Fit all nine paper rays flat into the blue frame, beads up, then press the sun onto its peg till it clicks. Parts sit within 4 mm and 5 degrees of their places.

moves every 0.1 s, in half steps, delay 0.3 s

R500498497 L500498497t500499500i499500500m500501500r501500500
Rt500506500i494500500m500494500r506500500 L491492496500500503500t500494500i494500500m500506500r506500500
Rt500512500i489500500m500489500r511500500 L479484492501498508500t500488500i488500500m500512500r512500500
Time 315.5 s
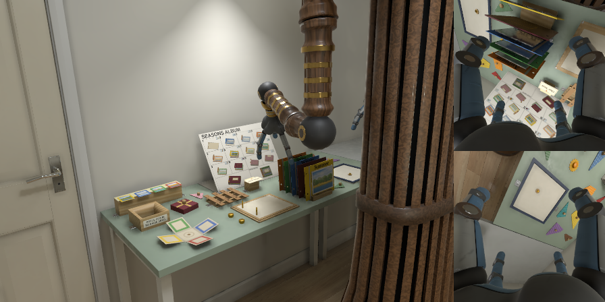C516 R675605691482598507462487591195t500390679i609500679m500609679r391500679e725554590 L557611634525591533519529406195t500610679i610500679m500390679r390500679e566567512

Rt500511500i489500500m500489500r511500500 L461470489503496517500t500489500i488500500m500512500r512500500
Rt500509500i489500500m500489500r511500500 L445458484503496527500t500491500i489500500m500511500r511500500
Rt500506500i489500500m500489500r511500500 L432450481504494532500t500494500i489500500m500511500r511500500
Rt500505500i489500500m500489500r511500500 L426444479503494530500t500495500i489500500m500511500r511500500
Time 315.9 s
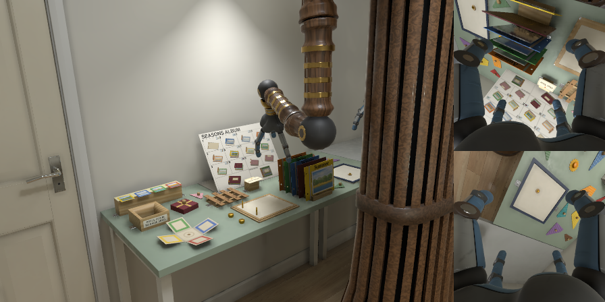C516 R675605691482598507462487591176t500402679i598500679m500598679r402500679e725554590 L550606633515593534518532407175t500598679i597500679m500403679r403500679e566567512

Rt500505500i489500500m500489500r511500500 L421442480501496523500t500495500i489500500m500511500r511500500
Rt500507500i489500500m500489500r511500500 L418444480499496519500t500493500i489500500m500511500r511500500
Rt500508500i489500500m500489500r511500500 L420444481499496514500t500492500i489500500m500511500r511500500
Rt500508500i489500500m500489500r511500500 L420442481499498512500t500491500i488500500m500512500r512500500
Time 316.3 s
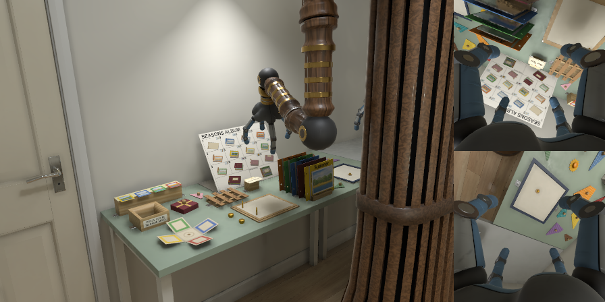C516 R675605690482598507462487591159t500408679i587500679m500587679r413500679e725554590 L535595630497593536514536408158t500591679i586500679m500414679r414500679e566567511

Rt500508500i489500500m500489500r511500500 L430448481497498510500t500491500i488500500m500512500r512500500
Rt500509500i489500500m500489500r511500500 L440458484497496510500t500491500i488500500m500512500r512500500
Rt500509500i488500500m500488500r512500500 L455468487499496512500t500491500i488500500m500512500r512500500
Rt500509500i488500500m500488500r512500500 L470476490500498510500t500491500i488500500m500512500r512500500
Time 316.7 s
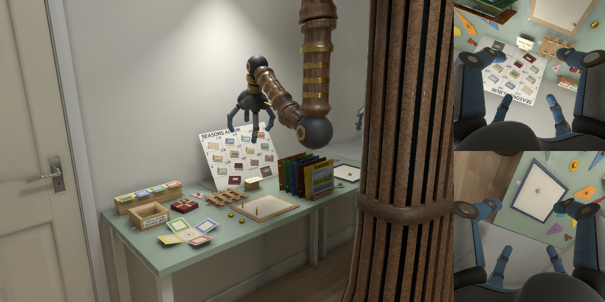C516 R675605691482598507462487591133t500419679i572500679m500572679r428500679e725554590 L516582625486593535512536408130t500580679i570500679m500430679r429500679e564567518

Rt500509500i488500500m500488500r512500500 L483486493t500490500i488500500m500512500r512500500
Rt500511500i487500500m500487500r513500500 L494496495t500488500i488500500m500512500r512500500
Rt500512500i487500500m500487500r513500500 Lt500488500i488500500m500513500r513500500
Rt500512500i487500500m500487500r513500500 Lt500488500i487500500m500513500r513500500
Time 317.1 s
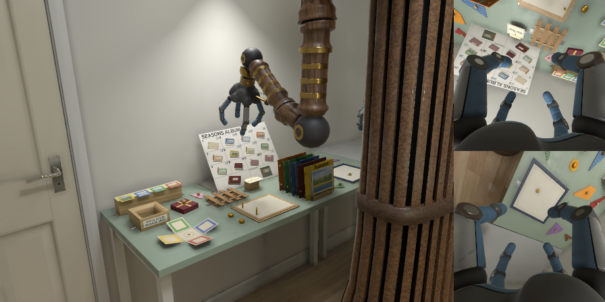C516 R675605691482598507462487591107t500431679i558500679m500558679r442500679e725554590 L510578624481592534511537408105t500568679i557500679m500443679r443500679e563568521

Rt500513500i487500500m500487500r513500500 Lt500487500i487500500m500513500r513500500
Rt500513499i487500499m500487499r513500499 Lt500487500i487500500m500513500r513500500
Rt500513499i487500499m500487499r513500499 Lt500487500i487500500m500513500r513500500
R499496494t500513500i487500500m500487500r513500500 L498498496t500487500i487500500m500513500r513500500
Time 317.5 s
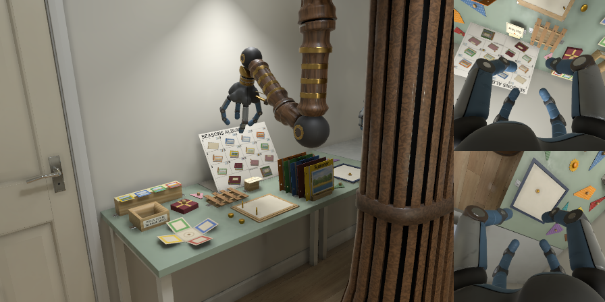C516 R675605691482598507462487591081t500444679i545500679m500545679r455500679e725554590 L510578624481592534512537408078t500554679i544500679m500457679r457500679e563568521

Rt500512500i488500500m500488500r512500500 Lt500487499i487500499m500513499r513500499
Rt500511500i489500500m500489500r511500500 Lt500487499i493500499m500507499r507500499
R498498496t500512500i494500500m500494500r506500500 L499500494t500487499i494500499m500506499r506500499
Rt500512500i495500500m500495500r505500500 Lt500489500i496500500m500504500r504500500
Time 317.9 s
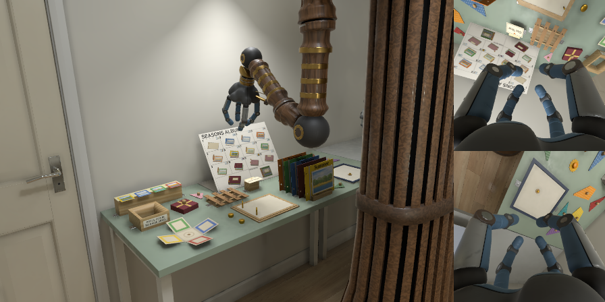C516 R675605690482598507462487591049t500461679i530500679m500530679r470500679e725554590 L510578624481592534512537408046t500537679i529500679m500472679r472500679e563568521

Rt500506500i498500499m500498499r502500499 Lt500498499i493500498m500507498r507500498
Rt500506496i487500494m500487494r513500494 Lt500501500i499500500m500501500r501500500
Rt500503500i499500500m500499500r501500500 Lt500499500i499500500m500501500r501500500
Rt500505498i494500497m500494497r506500497 L498498499t500490497i489500495m500511495r511500495
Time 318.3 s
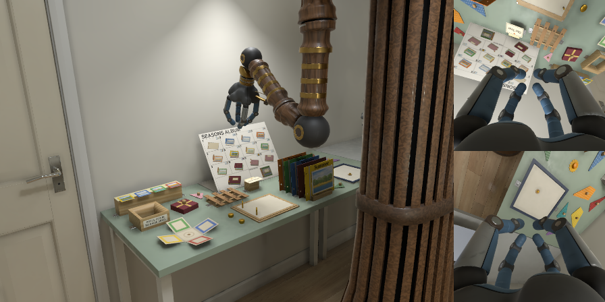C516 R675605690482598507462487591029t500474679i523500679m500523679r477500679e725554590 L510578624481592534512537408026t500524678i522500679m500478679r478500679e563568520

Rt500510496i488500493m500488493r512500493 Lt500483492i478500487m500522487r522500487
Rt500500501i504500502m500504502r496500502 L499496502t500499501i502500501m500498501r498500501
Rt500499501i501500501m500501501r499500501 L500494503503500500500t500501500i500500501m500499500r499500500
Rt500503499i496500498m500495498r504500498 L501494506t500507505i511499506m500489506r489499506
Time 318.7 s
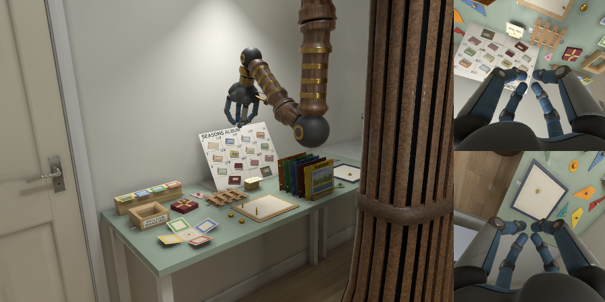C516 R675605690482598507462487591014t500480676i514500675m500514675r486500675e725554590 L510578624481592534512537408009t500517675i512500674m500488674r488500674e563568521

Rt500498501i505500502m500505502r495500502 L500492507503500500500m500493503
Rt500498502i507500503m500507503r493500503 L499490509504500498500t500503502
L496488512506500499500
L497486515506500499500
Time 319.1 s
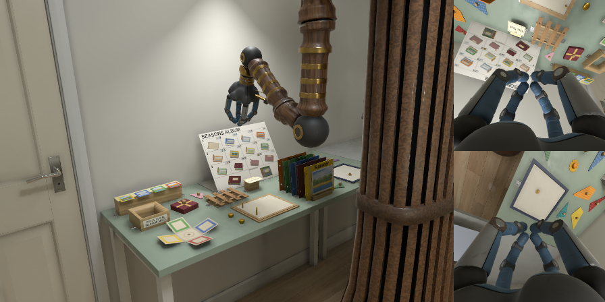C516 R675605690482598507462487591011t500483676i513500675m500513675r487500675e725554590 L510576626481592536512538408021t500521679i519500678m500481678r481500678e563568522

L497484515506500499500
L497482515506500499500
L495480516507500497500
L494478518507500497500
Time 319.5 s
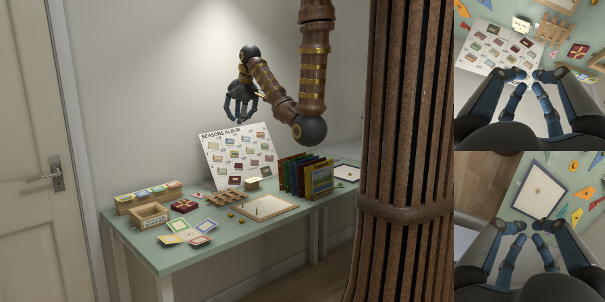C516 R675605690482598507462487591023t500478679i521500679m500521679r479500679e725554590 L510573630482590539512542410024t500522679i521500679m500478679r479500679e562568525

L493478520507500500500
L491474523507500500500
L489472522508500499500
L486470522508500499500
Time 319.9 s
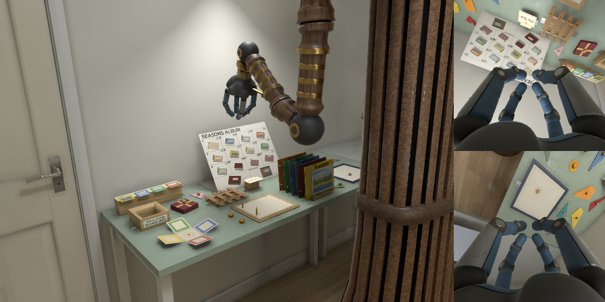C516 R675605690482598507462487591024t500478679i522500679m500522679r478500679e725554590 L508569635483588544513546412024t500522679i521500679m500478679r479500679e561568530

L485468521509500501500
L483466520509500501500e481496523
L480464520509500501500e475496521
L472456524510500503500e467494528
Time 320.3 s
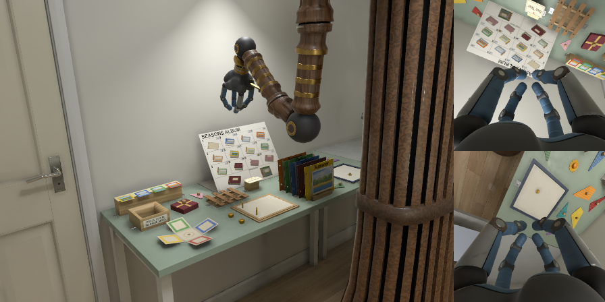C516 R675605690482598507462487591024t500478679i522500679m500522679r478500679e725554590 L506562641483586549513551415024t500522679i521500679m500478679r479500679e560567537

L467448528512500504500e461492533
L464448529512502504500e459492532
L468454521509502504500e463492527
L469458515508500503500e466492520
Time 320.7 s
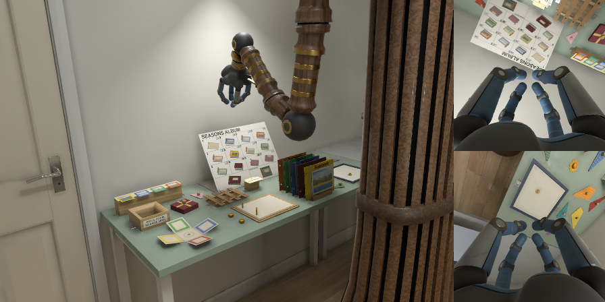C516 R675605690482598507462487591024t500478679i522500679m500522679r478500679e725554590 L502555646482582554512556418024t500522679i521500679m500478679r479500679e555566541

L470460510508500506500e465490517
L467460508508500506500e463490513
L466460505506500505500e459490512
L463460503505500506500e457488511
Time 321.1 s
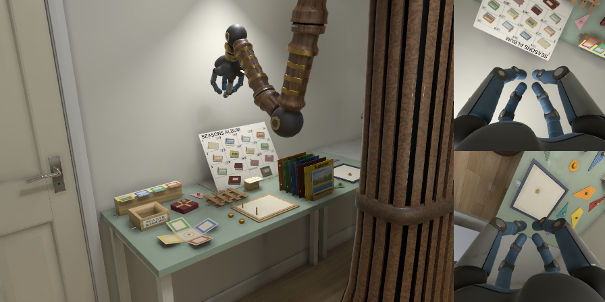C516 R675605690482598507462487591024t500478679i522500679m500522679r478500679e725554590 L495545651479578559509561421024t500522679i521500679m500478679r479500679e547564546

L462462502504500508500e456488506
L461464499504502508500e454486502
L462466495504502508500e454486499
L461468492503500507500e454486496
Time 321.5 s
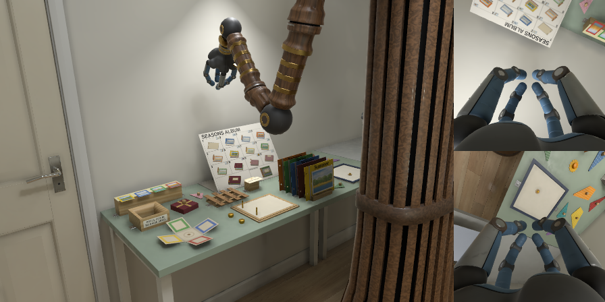C516 R675605690482598507462487591024t500478679i522500679m500522679r478500679e725554589 L487536652475575561506564424024t500522679i522500679m500478679r479500679e537561549

L461470489501500508500e451484492
L461474486499500509500e451484489
L460478483499500509500e452484485
L461480482500500507500e452484480
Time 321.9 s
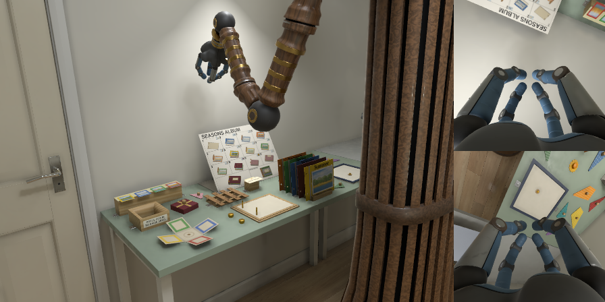C516 R675605690482598507462487591024t500478679i522500679m500522679r478500679e725554589 L478529652471572563501566425024t500522679i522500679m500478679r479500679e527558547

L462484477497498508500e454482479
L462488475495498506500e456482476
L463490473495500506500e457480471
L464492471494500508500e456482468
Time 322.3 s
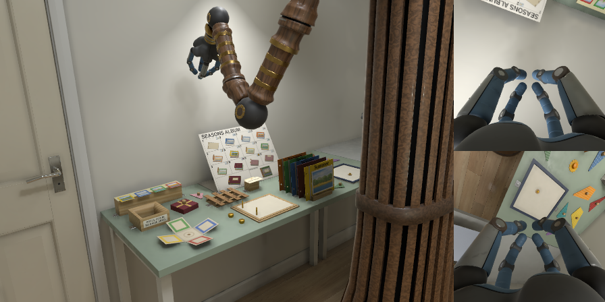C516 R675605690482598507462487591024t500478679i522500679m500522679r478500679e725554589 L468525647465572560498564423024t500522679i522500679m500478679r479500679e517555543

L463496469493498507500e460482466
L465500467494498505500e461480465
L467502464492500504500e464480461
L468504462492500504500e467480461
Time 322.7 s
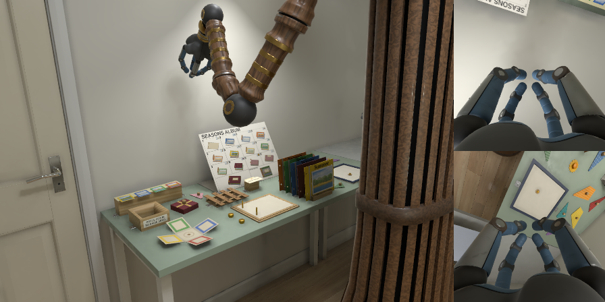C516 R675605690482598507462487591024t500478679i522500679m500522679r478500679e725554589 L460524642461573557495560420024t500522679i522500679m500478679r479500679e508551536

L470506463492498504500e469478460
L471510462490498503500e469478460
L474512461490498503500e471478459
L474514461490498503500e473478458
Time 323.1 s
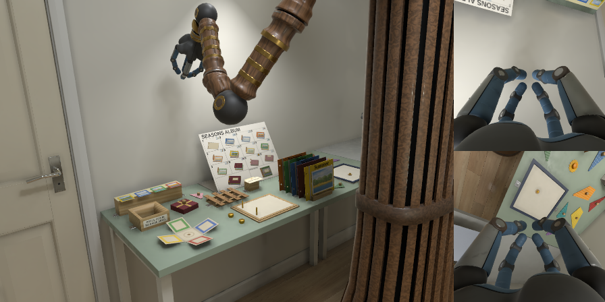C516 R674605690482598507462487591024t500478679i522500679m500522679r478500679e725554589 L452526633458575551494554416024t500522679i522500679m500478679r479500679e501547527

L475514460489498502500e477478461
L478514459490498500500e478478462
L481516462490498500500e479478460
L481516462490496500500e481478462
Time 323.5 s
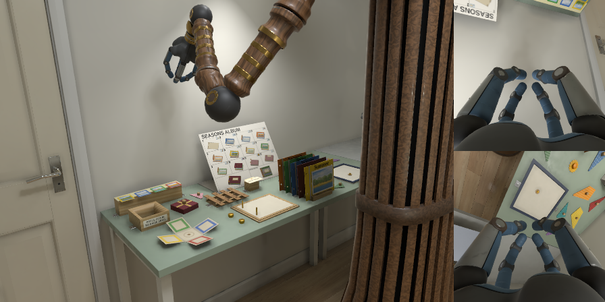C516 R674605690482598507462487591024t500478679i522500679m500522679r478500679e725554590 L446529626456577546494548413024t500522679i522500679m500478679r479500679e495543517

L484518461490496500500e485480462
L484518461491498499500e487482463
L485518462493498500500e487482466
L489516465493498500500e489482467
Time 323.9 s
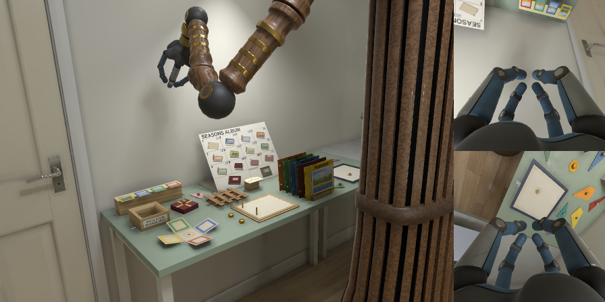C516 R674605690482598507462487591024t500478679i522500679m500522679r478500679e725553590 L442533617454580539496542409024t500522679i522500679m500478679r479500679e492538508

L490516466491498499500e490482473
L491514469491498499500e492484477
L493514473494498498500e494486478
L493512475496498499500e495488479
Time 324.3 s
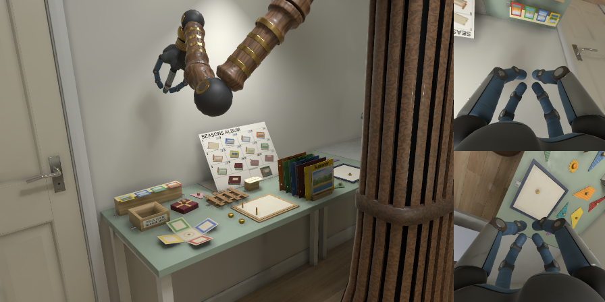C516 R674605690482598507462487591024t500478679i522500679m500522679r478500679e725554590 L439537609454582533497536407024t500522679i522500679m500478679r479500679e490535500

L495510476496498499500e495490484
L499506482496498499500e495492489
L501506486e496492492
L498504489498498499500e497494493
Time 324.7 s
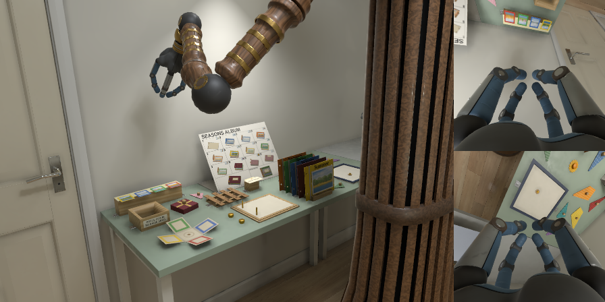C516 R674605690482598507462487591024t500478679i522500679m500522679r478500679e725554590 L437541604454584529499532405024t500522679i522500679m500478679r479500679e490533495

L500500493
L502498497
hold
hold
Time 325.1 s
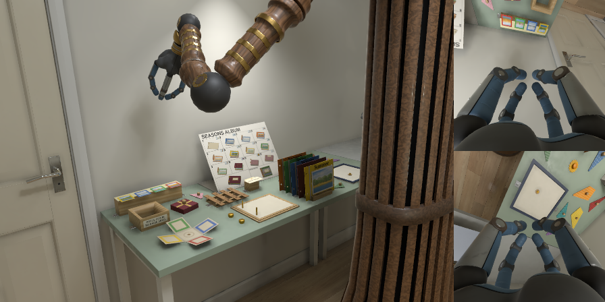C516 R674605690482598507462487591024t500478679i522500679m500522679r478500679e725554590 L436542601454585527501531405024t500522679i522500679m500478679r479500679e490532493

hold
hold
L504496498
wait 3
Re480510498
Re457522491
Re444528489
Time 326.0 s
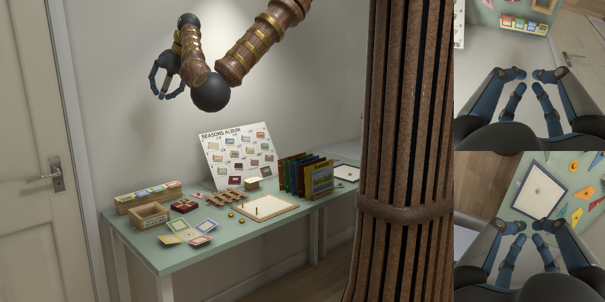C516 R674605690482598507462487591024t500478679i522500679m500522679r478500679e725554590 L436542601454585527501531405024t500522679i522500679m500478679r479500679e490532493

Re441528492
Re443524493
Re442522495 L503498500
Re442520498
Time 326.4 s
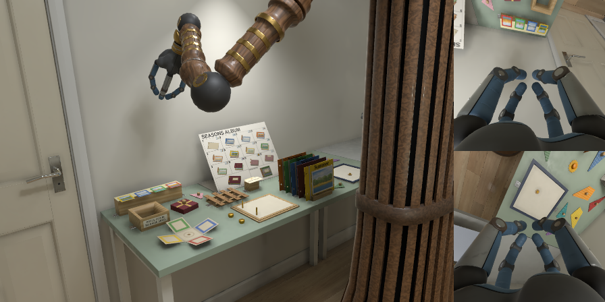C516 R674605690481598507462486591024t500478679i522500679m500522679r478500679e714559587 L436542601454585527501531405024t500522679i522500679m500478679r479500679e490532493

Re444518499
Re446516500
Re448514500
Re452510502
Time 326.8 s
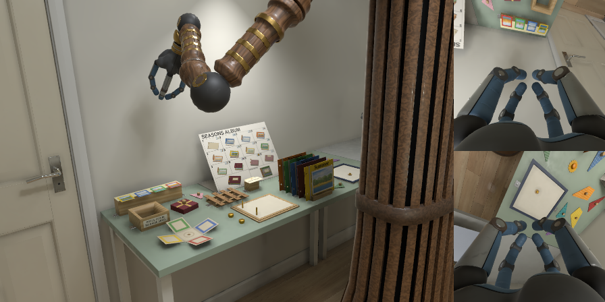C516 R674605690482598507462486591024t500478679i522500679m500522679r478500679e702563586 L436542602454585527501531405024t500522679i522500679m500478679r479500679e490532493

Re455508504
Re458508504
Re462508505
Re465506504
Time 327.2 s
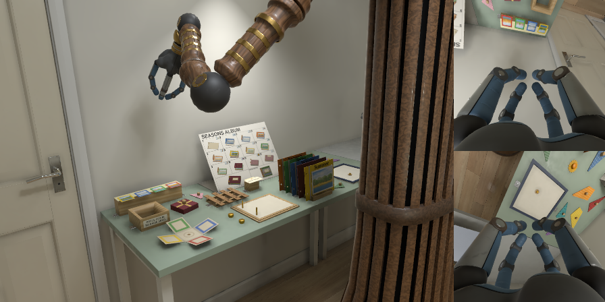C516 R674605690482598507462486591024t500478679i522500679m500522679r478500679e692566585 L436542601454585527501531405024t500522679i522500679m500478679r479500679e490531493

Re469504505
Re472504504
hold
Re479502505
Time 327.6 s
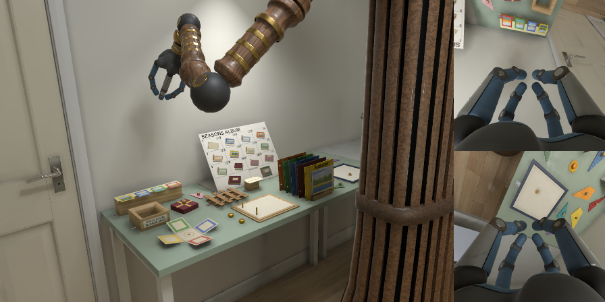C516 R674605690482598507462486591024t500478679i522500679m500522679r478500679e685567586 L436542601454585527501531405024t500522679i522500679m500478679r479500679e490531493

Re475502504
hold
Re484502505
hold
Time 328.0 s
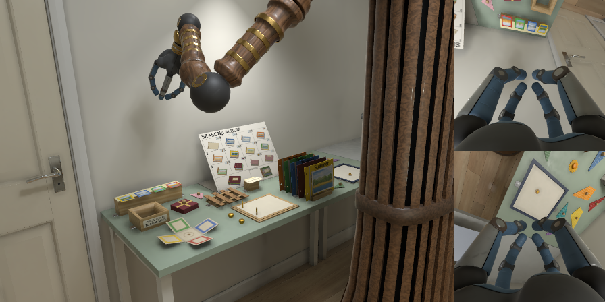C516 R674605690482598507462486591024t500478679i522500679m500522679r478500679e681567586 L436542601454585527501531405024t500522679i522500679m500478679r479500679e490531493

hold
hold
hold
hold
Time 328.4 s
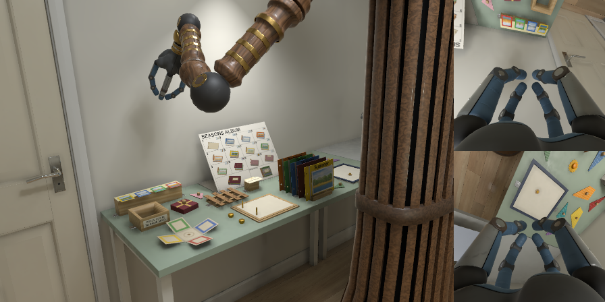C516 R674605690482598507462487591024t500478679i522500679m500522679r478500679e679567586 L436542601454585527501531405024t500522679i522500679m500478679r479500679e490532493

R499500502
R490498503500500503500
R481498506
R473496510501500506500
R463494513501502506500
R457494515500502507500
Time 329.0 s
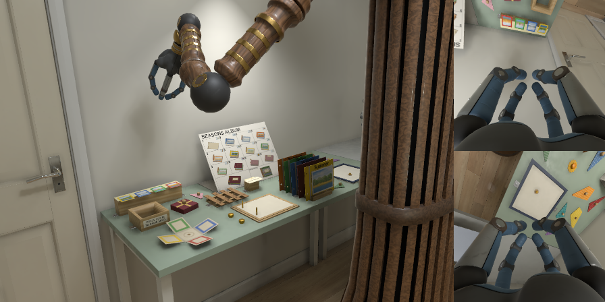C516 R672605691481598507462486591024t500478679i522500679m500522679r478500679e678568587 L436542601454585527501531405024t500522679i522500679m500478679r479500679e490532493

R448492517501500508500
R442488519503500510500
R435484522502500511500
R428482524501500513500
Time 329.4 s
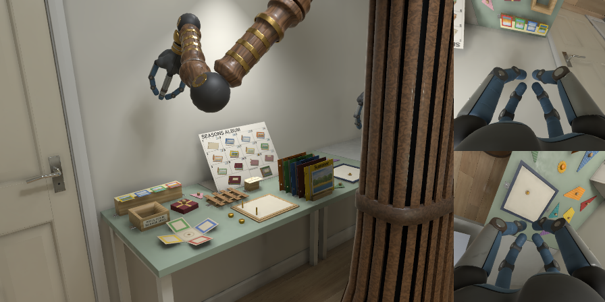C516 R663604694476597507464484592024t500478679i522500679m500522679r478500679e675568590 L436542601454585527501531405024t500522679i522500679m500478679r479500679e490532493

R424478526501502513500
R420474528501502513500e474496536
R414470529501500513500e477494538
R399460533499500514500e473492547
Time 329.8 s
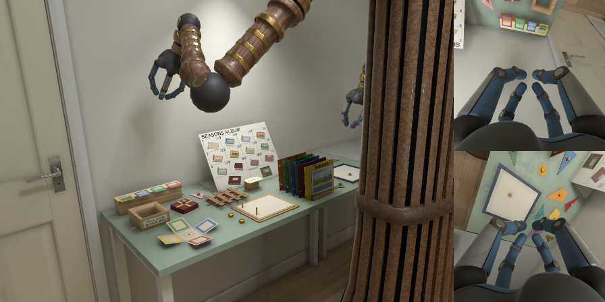C516 R647600699469595508465480592024t500478679i522500679m500522679r478500679e669567596 L436542601454585527501531405024t500522679i522500679m500478679r479500679e490532493

R393454536499500514500e472490552
R404456530501500513500e477490545
R411454524501500513500e480490545
R412450523501500513500e480488548
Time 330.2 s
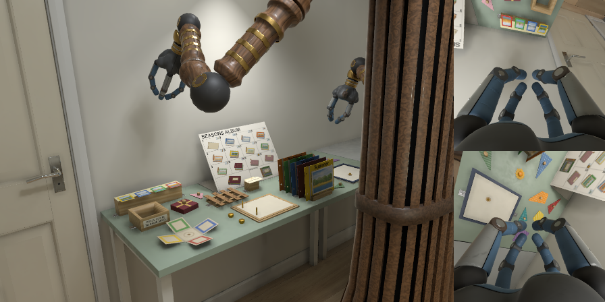C516 R626593706461592508467478592024t500478679i522500679m500522679r478500679e664566605 L436542601454585527501531405024t500522679i522500679m500478679r479500679e490532493

R415450522500500510500e484484550
R416448521499500509500e484482553
R418450517499500509500e488482553
R423452514500500507500e491482553
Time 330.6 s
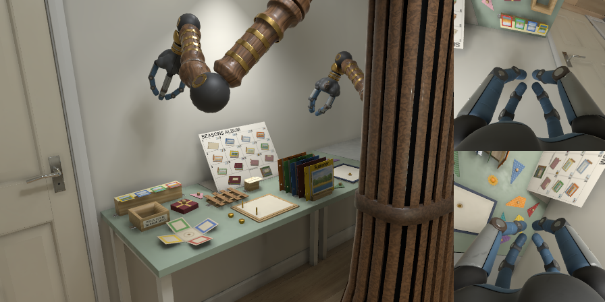C516 R605582712453588508470476592024t500478679i522500679m500522679r478500679e660563615 L436542602454585527501531405024t500522679i522500679m500478679r479500679e490532493

R430452511499500504500e493478554
R435456507498500503500e497476555
R442460505496500502500e502474556
R449466502497500500500e504474555
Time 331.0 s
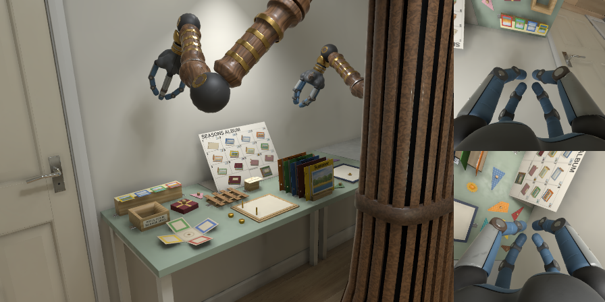C516 R586572716450586507471475592024t500478679i522500679m500522679r478500679e658559627 L436542602454585527501531405024t500522679i522500679m500478679r479500679e490532493

R456472503497502498500e508472553
R463480500495502496500e511472553
R471486499496504495500e514472552
R478494499496504492500e516470549
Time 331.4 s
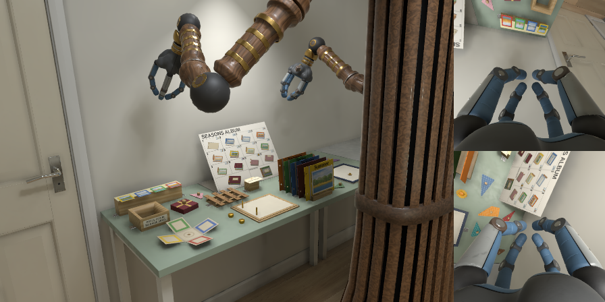C516 R573564717450587505471478593024t500478679i522500679m500522679r478500679e659553639 L436542601454585527501531405024t500522679i522500679m500478679r479500679e490532493

R487500498496504492500e519468548
R494506498495506489500e522468545
R501514498494506488500e523470544
R510518500495508486500e525470540
